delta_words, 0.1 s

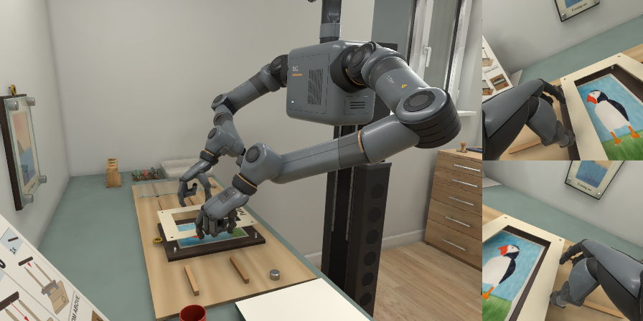R -145 364 943, 11 97 -21, -97 6 -23, 39, tips 15 8 124, 27 83 125, 6 44 73, -13 40 65. L -62 366 739, -7 97 23, 87 -5 50, 39, tips 15 -8 124, 27 -83 125, 6 -44 73, -13 -40 66. Base. Camera 425, 0 23 97, 100 0 0

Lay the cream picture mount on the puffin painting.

R right 9 down 4 near 16 tipaway 0 open 1t502500500i500500500m500500500r500500501 L right 7 down 3 near 10 cw 1 close 1t502500500i500500500m500500500r500500500 B500500500
